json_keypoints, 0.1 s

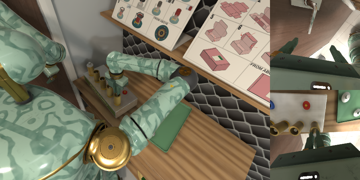R 405 -105 186, -1 0 -100, -29 -96 0, 10. L 310 251 283, 2 67 -74, -25 -72 -65, 110. Base. Camera -32 -308 772, 63 15 -76, 32 -94 8
{"right": {"points": [405.8, -104.3, 305.8, 409.5, -90.1, 185.7, 400.7, -119.3, 185.9]}, "left": {"points": [306.8, 170.5, 372.0, 293.3, 204.3, 240.5, 326.1, 297.2, 325.2]}, "base": [0.0, 0.0, 0.000]}

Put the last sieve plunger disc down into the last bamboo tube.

{"right": {"points": [404.8, -104.9, 293.3, 407.1, -95.3, 173.3, 401.2, -114.9, 173.4]}, "left": {"points": [306.7, 170.5, 372.1, 293.2, 204.3, 240.5, 326.0, 297.2, 325.3]}, "base": [-0.1, 0.1, 0.000]}
